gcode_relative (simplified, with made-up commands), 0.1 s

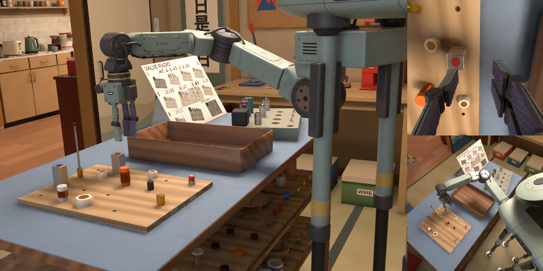R 589 401 127, 0 -1 -100, 38 -92 0, 42. Base. Camera -557 1004 439, 77 -59 -25, -62 -78 -4

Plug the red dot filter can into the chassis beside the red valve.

G91 G1 X-1.9 Y6.5 Z-7.7
